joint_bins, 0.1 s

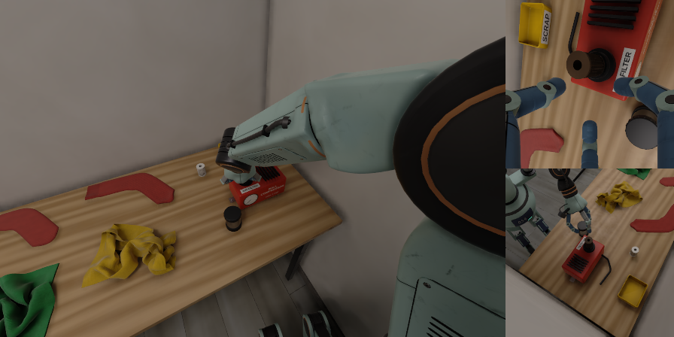R joints -23 6 116 -50 27 -109, 492 131 189, 54 -9 -83, -83 10 -55, 57, tips 0 -37 147, 32 18 146, -31 18 146. Torso joints 208. Camera 54 192 657, 68 -16 -72, -23 -97 0

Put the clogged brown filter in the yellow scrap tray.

130 128 133 92 124 164 103 128 128 128 128 128 128 128 128 128 128
